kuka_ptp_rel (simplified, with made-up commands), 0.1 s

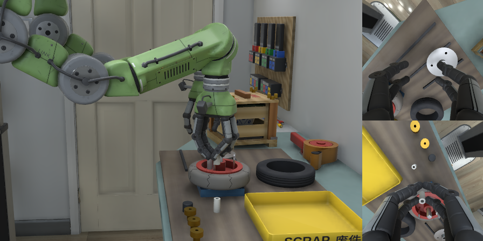R joints -15 -19 66 61 127 140 -8, 464 -92 138, 0 1 -100, -86 51 1, 0, tips 19 -6 146, 18 7 146, -18 12 147, -18 -14 147. L joints 4 -10 51 69 55 -142 -85, 486 228 118, 0 1 -100, 72 70 0, 58, tips 18 37 147, 18 -37 147, -18 -36 146, -18 36 147. Torso joints 825. Base. Camera 275 -1089 442, 11 97 -22, 99 -11 1

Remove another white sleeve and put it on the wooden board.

R: PTP_REL {A1 2.99, A2 -0.74, A3 -1.62, A4 0.96, A5 1.73, A6 -2.50, A7 -1.26}
L: GRIP(57.2)
